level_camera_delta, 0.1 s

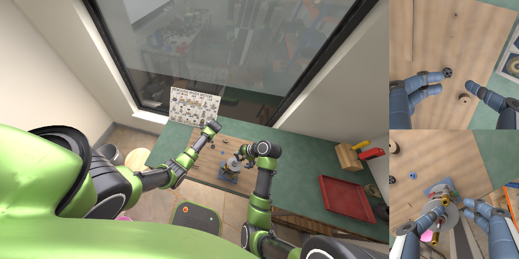R 282 735 275, 9 99 -6, 75 -11 -65, 34, tips 0 -26 145, 12 26 146, -12 25 146. L 121 838 505, 0 100 -3, 17 3 98, 35, tips 0 27 130, 12 -26 131, -12 -26 131. Base. Camera 947, 0 82 57, 100 0 0

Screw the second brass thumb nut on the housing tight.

R516500498499468501499t500501500i500500500m500500500 L500500500500500500499t500500500i500500500m500500500 B500500500
